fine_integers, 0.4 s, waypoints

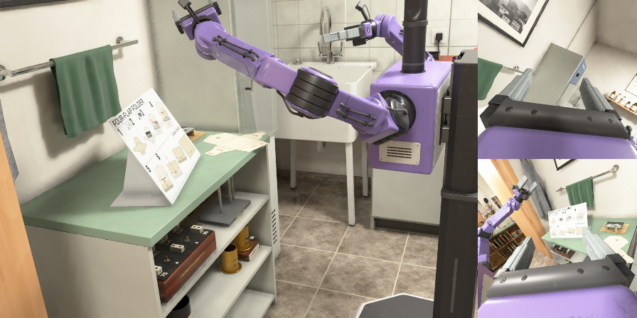R 356 -219 392, 65 76 -7, 74 -65 -18, 94. L 608 245 542, 66 -67 35, -75 -55 36, 94. Base. Camera -212 1461 626, 47 -81 -35, -87 -48 -8
35555,-21944,39180,-17948,-6352,-15389,9400,60780,24546,54221,13726,-2763,16792,9400,0,0,0

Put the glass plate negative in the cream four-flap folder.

35554,-21957,39169,-17949,-6358,-15384,9400,66214,24571,50684,18079,647,17427,9400,0,0,0
